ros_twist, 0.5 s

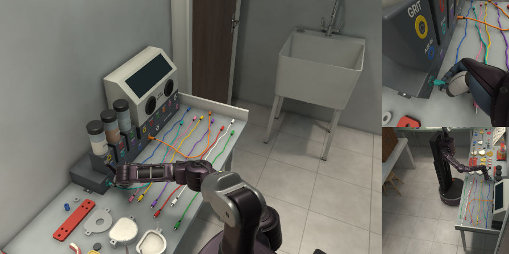R 694 -146 40, 52 40 -75, 21 -92 -34, 1, tips 13 31 103, 14 51 105, 6 38 52, -8 36 47, -18 35 42. Base. Camera -97 304 1012, 51 -60 -62, -76 -65 0

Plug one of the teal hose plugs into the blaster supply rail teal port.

twist: {linear: {x: 0.013, y: 0.009, z: 0.000}, angular: {x: 0.00, y: 0.00, z: 0.00}}
gripper: {position: 0.000}
thumb: {thumb_x: 0.000, thumb_y: 0.000, thumb_z: 0.000}
index: {index_x: 0.002, index_y: -0.002, index_z: -0.002}
middle: {middle_x: 0.000, middle_y: 0.000, middle_z: 0.000}
ring: {ring_x: 0.000, ring_y: 0.000, ring_z: 0.000}
little: {little_x: 0.000, little_y: 0.000, little_z: 0.000}
cmd_vel: {linear: {x: 0.000, y: 0.000}, angular: {z: 0.000}}
